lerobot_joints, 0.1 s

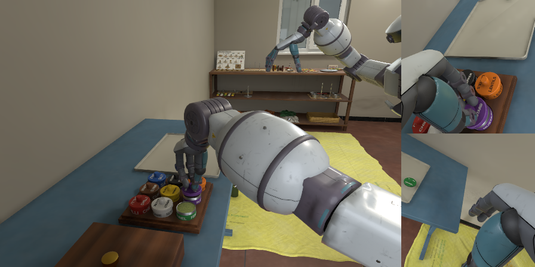R joints 117 76 -43 126 -97 97 -135, 591 -363 1117, 0 0 -100, 100 0 0, 119, tips 21 -14 152, 30 130 154, 6 130 155. L joints 91 73 -47 108 85 -65 -2, 724 395 882, 0 0 -100, -84 54 0, 4, tips 22 -45 152, 33 -70 155, 9 -71 154. Torso joints 285. Base. Camera 439 960 1265, 39 -85 -35, -91 -40 -2
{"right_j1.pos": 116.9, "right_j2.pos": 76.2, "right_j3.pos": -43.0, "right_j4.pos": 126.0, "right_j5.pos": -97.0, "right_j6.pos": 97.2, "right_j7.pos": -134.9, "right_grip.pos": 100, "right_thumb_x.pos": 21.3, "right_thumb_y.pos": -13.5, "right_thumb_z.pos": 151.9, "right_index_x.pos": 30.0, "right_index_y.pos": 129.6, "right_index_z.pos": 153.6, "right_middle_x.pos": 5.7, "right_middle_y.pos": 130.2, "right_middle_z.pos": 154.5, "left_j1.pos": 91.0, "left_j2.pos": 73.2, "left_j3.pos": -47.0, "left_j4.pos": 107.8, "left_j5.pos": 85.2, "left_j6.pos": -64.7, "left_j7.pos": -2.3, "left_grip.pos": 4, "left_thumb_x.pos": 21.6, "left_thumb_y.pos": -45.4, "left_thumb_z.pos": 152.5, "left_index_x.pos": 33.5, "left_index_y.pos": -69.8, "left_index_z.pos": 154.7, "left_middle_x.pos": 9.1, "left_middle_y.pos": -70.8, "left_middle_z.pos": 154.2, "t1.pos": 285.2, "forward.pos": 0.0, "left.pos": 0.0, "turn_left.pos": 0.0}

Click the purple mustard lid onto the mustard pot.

{"right_j1.pos": 116.9, "right_j2.pos": 76.2, "right_j3.pos": -43.0, "right_j4.pos": 126.0, "right_j5.pos": -97.0, "right_j6.pos": 97.2, "right_j7.pos": -134.9, "right_grip.pos": 100, "right_thumb_x.pos": 21.2, "right_thumb_y.pos": -13.5, "right_thumb_z.pos": 151.9, "right_index_x.pos": 30.0, "right_index_y.pos": 129.5, "right_index_z.pos": 153.6, "right_middle_x.pos": 5.7, "right_middle_y.pos": 130.2, "right_middle_z.pos": 154.5, "left_j1.pos": 89.8, "left_j2.pos": 73.3, "left_j3.pos": -47.3, "left_j4.pos": 107.8, "left_j5.pos": 84.6, "left_j6.pos": -63.2, "left_j7.pos": -2.5, "left_grip.pos": 0, "left_thumb_x.pos": 23.2, "left_thumb_y.pos": -57.4, "left_thumb_z.pos": 148.4, "left_index_x.pos": 32.0, "left_index_y.pos": -63.1, "left_index_z.pos": 152.5, "left_middle_x.pos": 8.7, "left_middle_y.pos": -65.4, "left_middle_z.pos": 151.8, "t1.pos": 285.2, "forward.pos": 0.0, "left.pos": 0.0, "turn_left.pos": 0.0}
